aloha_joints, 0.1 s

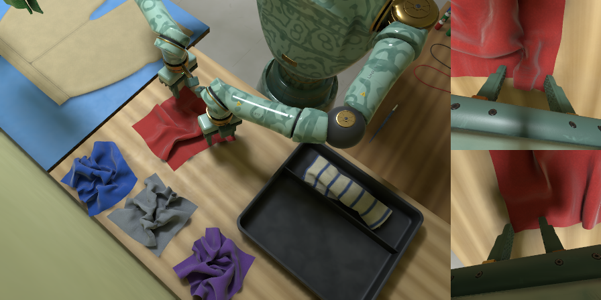R joints 94 46 -92 115 111 -100 11, 467 -185 25, 0 2 -100, 100 -1 -1, 41. L joints 96 12 -96 87 113 -100 -8, 509 7 14, 0 1 -100, -90 43 1, 61. Torso joints 214. Base. Camera 856 304 933, -32 -26 -91, -65 76 1
[1.674, 0.201, -1.671, 1.518, 1.973, -1.738, -0.148, 0.56, 1.635, 0.801, -1.611, 2.000, 1.937, -1.751, 0.186, 0.37, 0.214, 0.000, 0.000, 0.000]

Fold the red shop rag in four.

[1.673, 0.214, -1.676, 1.547, 1.971, -1.736, -0.135, 0.60, 1.636, 0.801, -1.611, 2.000, 1.938, -1.752, 0.186, 0.37, 0.214, 0.000, 0.000, 0.000]
